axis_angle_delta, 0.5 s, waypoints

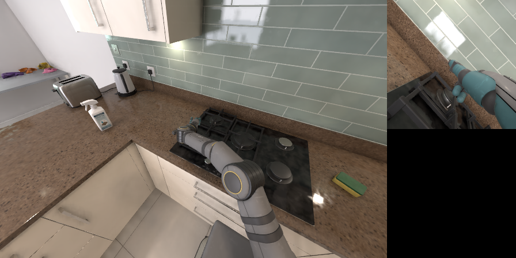R 523 477 86, 47 5 -88, 88 8 47, 0, tips 54 80 67, 19 62 86, 4 65 91. Base. Head 30 43. Camera 11 202 618, 63 37 -68, 50 -86 0

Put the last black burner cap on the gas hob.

position: 0.0 0.0 1.7; thumb: 0.0 0.1 0.0; index: 0.0 -0.1 -0.1; middle: 0.0 0.0 0.0
base: 0.0 0.0 0.0
